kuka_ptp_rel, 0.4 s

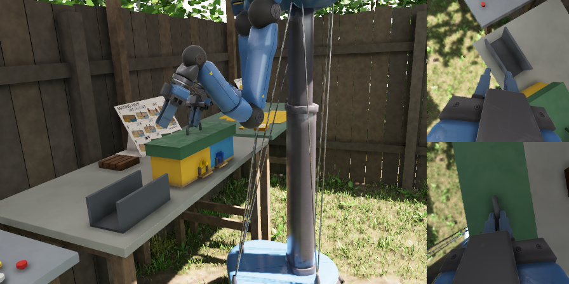R joints -34 -9 132 10 -96 -18, 359 18 211, 27 38 -88, 82 -57 1, 11. L joints 35 7 133 10 -109 -12, 451 433 305, 51 16 -85, 31 -95 0, 32. Torso joints 787. Base. Camera 341 1495 505, -4 -97 -25, -100 6 -6

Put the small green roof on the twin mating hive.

R: PTP_REL {A1 0.15, A2 0.00, A3 0.12, A4 0.08, A5 -0.28, A6 -0.10}
R: GRIP(36.3)
L: PTP_REL {A1 -0.06, A2 -0.06, A3 0.14, A4 -0.04, A5 -0.04, A6 0.04}
